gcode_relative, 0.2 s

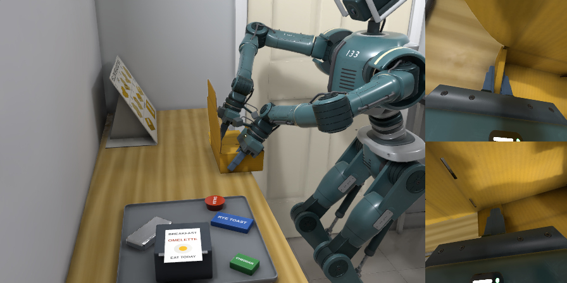R 528 -77 845, 42 7 -91, 2 100 9, 0. L 517 106 826, 61 -1 -79, -1 -100 0, 9. Base. Camera 757 1356 1425, -13 -92 -38, -99 15 -1

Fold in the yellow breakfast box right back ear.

T1 G91 G1 X-39.8 Y-26.0 Z29.0 A-2.2 B4.5 C0.4 S0.4
T2 G91 G1 X0.0 Y0.0 Z0.0 A0.0 B0.0 C0.0 S4.3
